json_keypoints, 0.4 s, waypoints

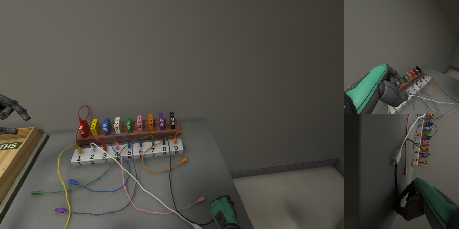R 290 -247 12, 38 -68 -63, 87 50 -1, 8, tips 15 30 124, 15 63 125, 6 44 74, -10 40 66, -21 39 60. L 423 312 385, 3 -57 -82, -91 33 -26, 13, tips 15 -27 124, 15 -67 126, 6 -44 74, -10 -40 66, -22 -39 60. Base. Head -8 40. Camera 91 -12 656, 75 -11 -65, -14 -99 0
{"right": {"points": [244.7, -165.7, 87.4, 278.1, -253.9, 11.8, 302.6, -239.7, 11.4], "thumb": [14.7, 30.1, 123.9], "index": [15.2, 63.0, 124.9], "middle": [6.3, 43.7, 74.4], "ring": [-9.6, 40.0, 65.8], "little": [-21.4, 39.1, 59.6]}, "left": {"points": [419.3, 379.9, 483.4, 407.5, 317.2, 380.4, 437.6, 306.3, 389.0], "thumb": [15.4, -27.0, 124.0], "index": [15.0, -66.5, 125.6], "middle": [6.3, -43.7, 74.2], "ring": [-9.7, -40.3, 65.8], "little": [-21.6, -39.1, 59.6]}, "base": [0.0, 0.0, 0.000], "head": [-0.140, 0.697]}

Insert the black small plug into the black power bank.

{"right": {"points": [244.6, -165.9, 83.0, 280.4, -252.6, 7.2, 300.1, -241.3, 6.9], "thumb": [15.5, 36.1, 122.9], "index": [16.4, 58.1, 123.6], "middle": [6.3, 43.7, 73.4], "ring": [-9.6, 40.3, 65.5], "little": [-21.5, 39.1, 59.2]}, "left": {"points": [419.3, 379.9, 483.5, 407.7, 317.2, 380.5, 437.4, 306.4, 389.0], "thumb": [16.0, -27.1, 124.0], "index": [14.7, -66.6, 125.5], "middle": [6.1, -43.1, 73.8], "ring": [-9.7, -40.5, 65.0], "little": [-21.6, -39.4, 58.8]}, "head": [-0.140, 0.699]}
